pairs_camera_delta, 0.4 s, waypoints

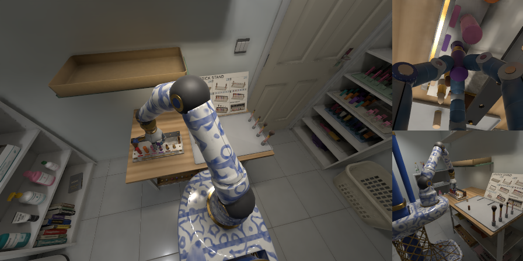R -223 82 771, 0 58 82, -2 -82 58, 14, tips 0 -13 146, 14 8 146, -14 8 146. Base. Head -11 54. Camera 771, 0 -59 -80

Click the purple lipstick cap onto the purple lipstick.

position x=+0 y=+6 z=+8 rotation rx=+0.0 ry=-0.1 rz=+0.0 grip=-14 thumb thumb_x=+0 thumb_y=+19 thumb_z=-10 index index_x=-22 index_y=-13 index_z=-14 middle middle_x=+23 middle_y=-15 middle_z=-16 | base forward=+0 left=+0 turn_left=+0.0 | head pan=+0.1 tilt=+0.0
